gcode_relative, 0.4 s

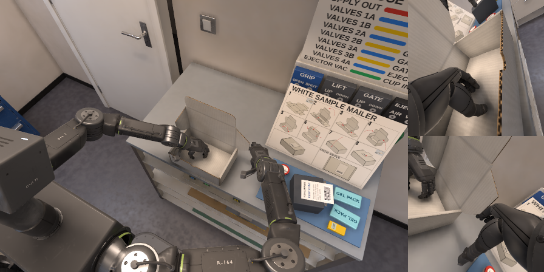R 583 -284 940, 14 16 -98, 84 51 20, 81, tips 12 -10 103, 16 86 105, 4 89 105, -10 91 103, -23 85 87. L 544 -59 835, 1 0 -100, -62 79 0, 36, tips 13 -14 104, 17 -63 105, 3 -63 105, -11 -64 102, -23 -65 92. Base. Camera 104 -388 1838, 46 30 -84, 49 -87 -5

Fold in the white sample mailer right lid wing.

T1 G91 G1 X-25.2 Y31.1 Z11.3 A0.2 B0.0 C-12.0 S80.6
T1 M100 (index) 1.2 2.5 -0.8
T2 G91 G1 X0.0 Y0.0 Z0.0 A0.0 B0.0 C0.0 S33.8
T2 M100 (index) 0.3 -1.1 0.0
T2 M100 (middle) 1.0 -1.0 0.6
